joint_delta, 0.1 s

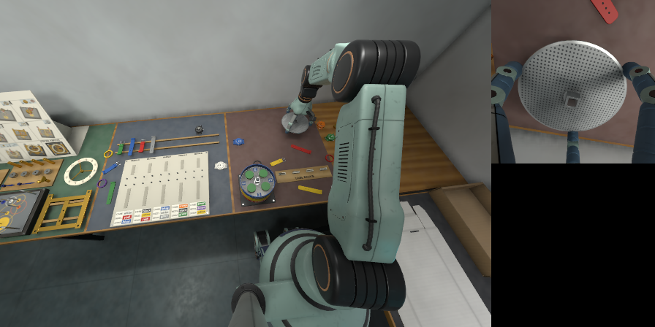R joints 10 46 78 2 47 -87, 577 -109 863, 1 0 -100, 25 97 0, 135, tips 0 -77 147, 65 37 147, -65 38 147. Torso joints 280. Base. Head -6 63. Camera 36 203 1510, 45 -5 -89, -11 -99 0

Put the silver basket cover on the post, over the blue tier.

R478428609497466522485t500507502i492496502m508495502 B500500500
